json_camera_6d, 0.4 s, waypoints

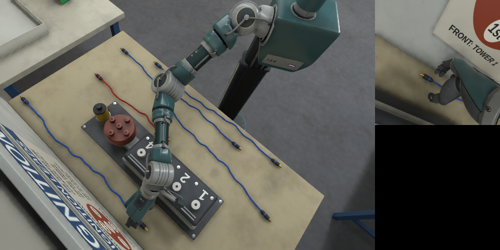R -158 321 792, -8 50 86, -65 63 -43, 54, tips 15 12 124, 24 81 126, 6 81 125, -10 40 66, -21 39 60. Base. Camera 930, 12 -42 -90
{"arm": {"position": [-0.158, 0.321, 0.792], "rotation": [0.756, 0.594, -0.276, -0.650, 0.627, -0.429], "gripper": 0.054, "thumb": [0.015, 0.012, 0.124], "index": [0.024, 0.081, 0.126], "middle": [0.006, 0.081, 0.125], "ring": [-0.010, 0.040, 0.066], "little": [-0.021, 0.039, 0.060]}, "base": [0.000, 0.000, 0.000]}

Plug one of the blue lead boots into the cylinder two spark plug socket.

{"arm": {"position": [-0.161, 0.332, 0.812], "rotation": [0.755, 0.595, -0.275, -0.650, 0.625, -0.433], "gripper": 0.054, "thumb": [0.015, 0.013, 0.124], "index": [0.024, 0.081, 0.126], "middle": [0.006, 0.082, 0.125], "ring": [-0.010, 0.040, 0.066], "little": [-0.021, 0.039, 0.059]}, "base": [0.000, 0.000, 0.000]}
